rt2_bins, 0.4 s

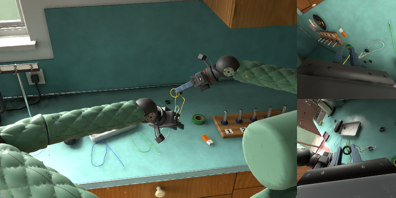R 764 -30 233, 33 78 -54, 65 -60 -46, 28. L 656 17 134, 22 -69 -69, 64 63 -43, 22. Camera -200 372 889, 80 -22 -56, -28 -96 -2

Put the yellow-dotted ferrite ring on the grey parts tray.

0 144 190 142 98 114 127 254 125 161 129 151 136 133 225
